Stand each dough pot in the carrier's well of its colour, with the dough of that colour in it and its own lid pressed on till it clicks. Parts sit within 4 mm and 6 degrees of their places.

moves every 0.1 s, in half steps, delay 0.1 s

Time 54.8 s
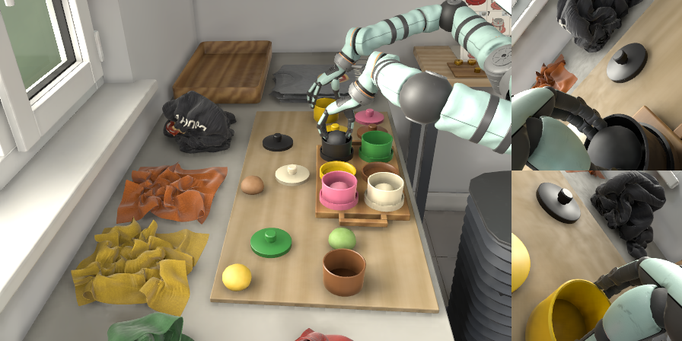C532 R548657589500600500401500490075t512494603i520582606m505582606e642601610 L546650526500600500599500488040t513488605i520435605m506435605e574592449

Rt501508502i500498501m500498500 Lt500502500i500498500m500498500
Ri499494501m500497500 L502496498i500497500m500497500
L502494498t500497500i500503500m500503500
Rt501509502 L502488498t500490500i500509500m500510500
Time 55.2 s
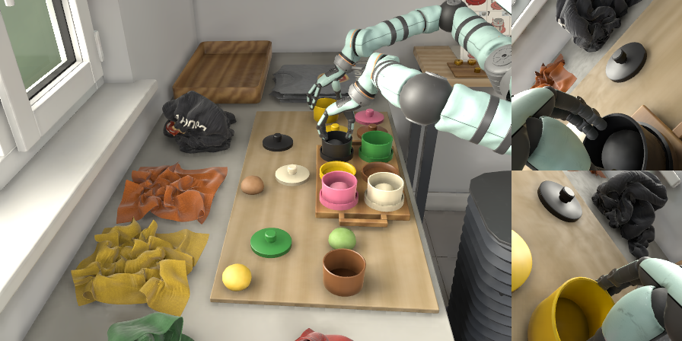C532 R548658589500600500401500489076t512495605i520585606m505583606e642601610 L546650526500600500599500488044t513489605i520433605m506433605e574592449

L502484498t500488500i500512500m500512500
Ri500496501 L502488498t500488500i500511500m500511500
Lt500497499i500502499m500502499
L502496498t500500499i500502500m500502500
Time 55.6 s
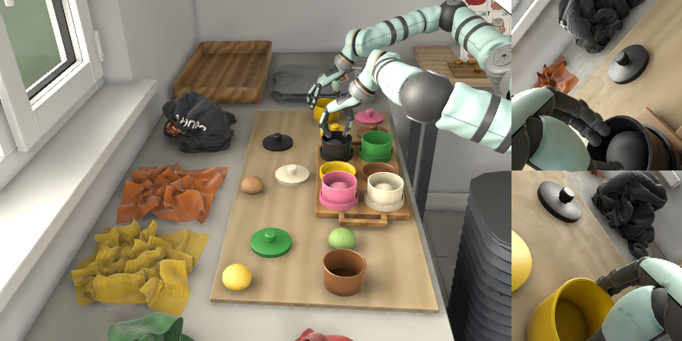C532 R548658588500600500401500489076t512494605i520584606m505582606e642601610 L546649526500600500599500488023t513479605i520443605m506444606e574591449

Lt500499500
Lt500497500i500503500m500503500
Lt500500501i500502500m500502500
L502500500t500499500
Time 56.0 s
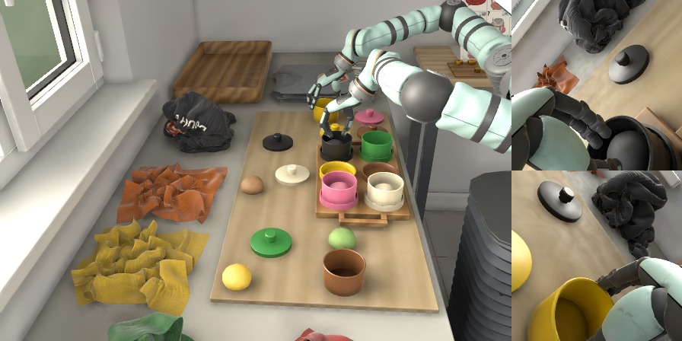C532 R548658589500600500401500489076t512495605i520584606m505582606e642601610 L546648526500600500599500488019t513477604i520445605m506446605e574591448

L500512500t500496499i500503499m500503499
L500524498t500498500i500501500m499500500
L500520498t500497499m500501499
L502510498t501494499i499502500m500502499
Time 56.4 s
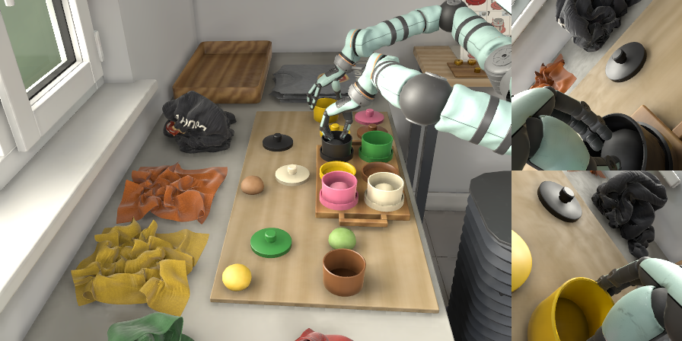C532 R548658589500600500401500489076t512495605i520584606m505582606e642601610 L546652526500600500599500488014t513474604i520448605m506448605e574593449

L509504495t500500501i500499500m500498501
L515502492i500499500
Lm500496502
L504498498t500504500i500497500m500494501
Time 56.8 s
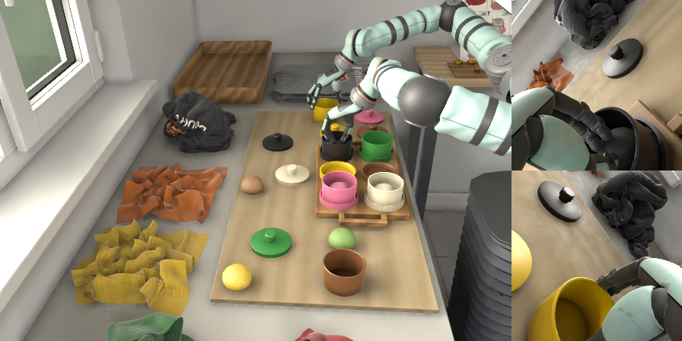C532 R548658589500600500401500489076t512495605i520585606m505582606e642601610 L548653525499600500599501488013t513473604i520447605m505448604e573593449

L502484498t500506499i500495500m500491501
L502470498m500491501
L502476498m500497500
Lt500501500m500501500
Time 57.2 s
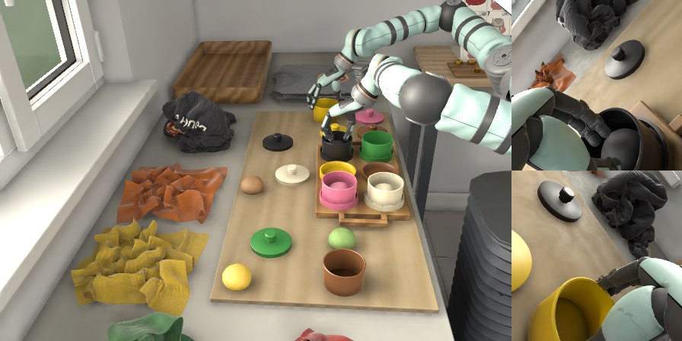C532 R548658589500600500401500489076t512495605i520585606m505582606e642601610 L548650525500600500599500488024t513478604i520443605m505440606e574592448

Rt502508502i499495501 L502496498
hold
R502496498 L502492498t500504500i500497500m500497499
R503478492500502500500 L501474492t500509500i500491500m500491499
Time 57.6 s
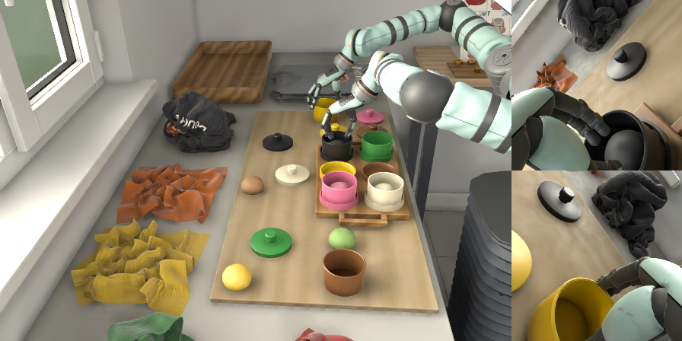C532 R548658589500600500401500489076t513494605i520584606m505582606e642601610 L548649525500600500599500488025t513479604i520442605m505441606e574591448

R502456480500504500500 L499458478t500515500i500486500m500486500
R500440452502504500500e483488494 L496456444t500518500i500483500m500483500
R499436424500506500500t500509502 L492462410t500519500i500482500m500482500
R497440406500506500500 L488472395t500519499i500483499m500482500
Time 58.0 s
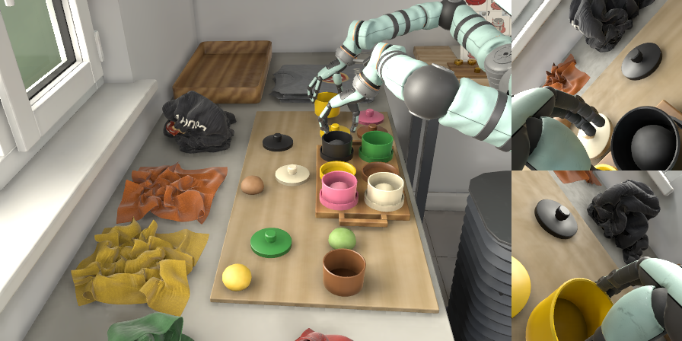C532 R548648581500600500400500492076t514494605i519584606m505582606e641599610 L547642517499600500599501488056t512495604i520426605m505426605e573586442

R497448402500506500500 L487482391i500488499
R497454402500506500500 L487488391
R499458402500506500500 L489490390
R498462398500506500500 L489492391
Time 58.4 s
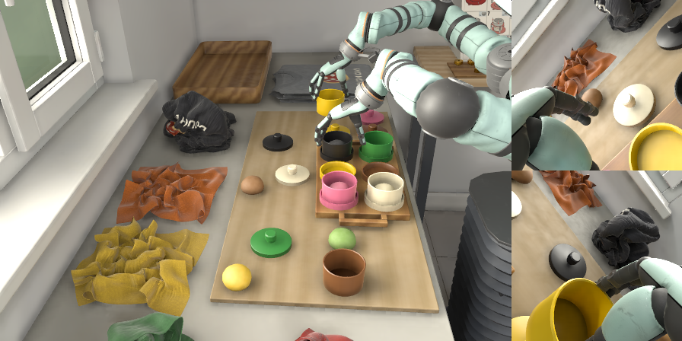C532 R547638560500600500400500497076t513494605i519584606m505582606e631599607 L544638493499600501599501488081t512510603i520411604m505411605e572583419

R498468394500506500500 L489496389
R498472394498506500500 L487498389
R498476394498506500500e423482444 L487500389
R498484394500508500500t499509502i500496501e424478436 L487500391
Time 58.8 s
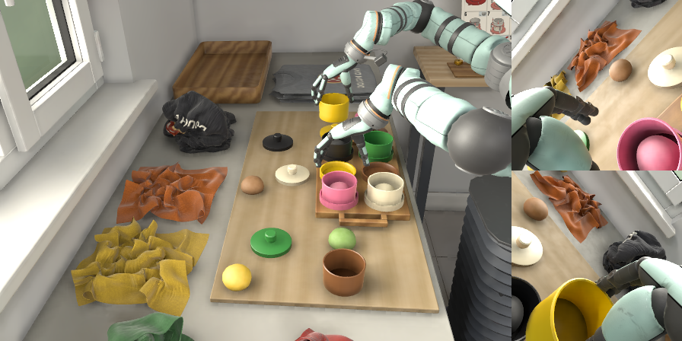C532 R546632537500600500400500502076t513494605i519584606m505582606e615597599 L541638469499600501599501488081t512511603i520411604m505411605e576584395

R498492394500508500500 L489502391
R498506394498506500500 L490506392
R498520398498506500500 L488506395
R498544416500506500500 L488510395
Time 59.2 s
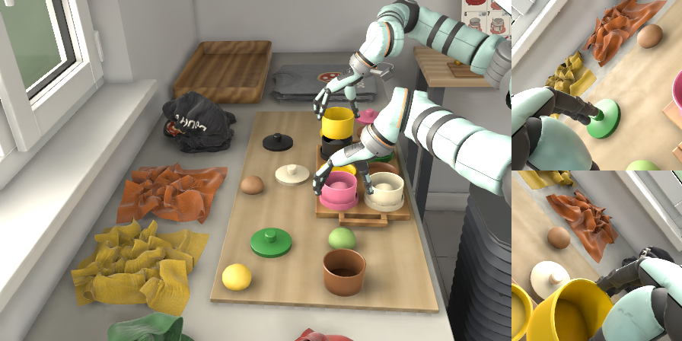C532 R545632513500600500400500508076t512494605i520583606m505582606e599593583 L538639445500600501599500488081t512511603i520411604m505411605e587589374

R499562436500506500500 L488512395
R500560464 L490518398
R503548488498502502500 L491524408
R504526500 L495530436
